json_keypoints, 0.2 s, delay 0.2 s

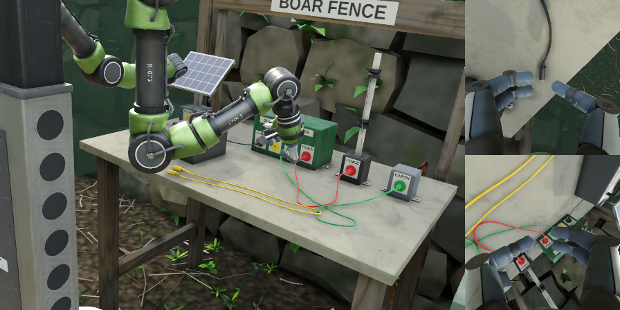R 402 -403 157, 57 42 -70, 16 78 60, 25, tips 0 -21 129, 12 20 131, -12 21 131. L 661 259 45, 8 3 -100, -37 93 0, 25, tips 0 22 129, 12 -21 131, -12 -20 131. Base. Camera -660 -870 552, 81 47 -35, 53 -85 9
{"right": {"points": [333.1, -453.5, 241.2, 398.3, -420.3, 143.6, 405.4, -385.2, 170.5], "thumb": [0.0, -21.4, 129.1], "index": [11.5, 20.0, 131.0], "middle": [-11.5, 20.9, 130.6]}, "left": {"points": [651.4, 255.2, 165.0, 652.4, 280.1, 45.5, 669.1, 238.3, 45.4], "thumb": [0.0, 21.6, 129.4], "index": [11.5, -20.7, 131.1], "middle": [-11.5, -20.3, 130.9]}, "base": [0.0, 0.0, 0.000]}

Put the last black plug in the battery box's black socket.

{"right": {"points": [333.1, -453.2, 241.3, 398.3, -420.2, 143.5, 405.4, -384.7, 170.7], "thumb": [0.0, -21.4, 129.2], "index": [11.5, 20.1, 130.9], "middle": [-11.5, 21.6, 131.2]}, "left": {"points": [651.5, 253.7, 140.2, 651.7, 279.0, 20.7, 669.8, 237.1, 20.6], "thumb": [0.0, 21.8, 129.5], "index": [11.5, -20.8, 131.0], "middle": [-11.5, -20.7, 131.0]}}
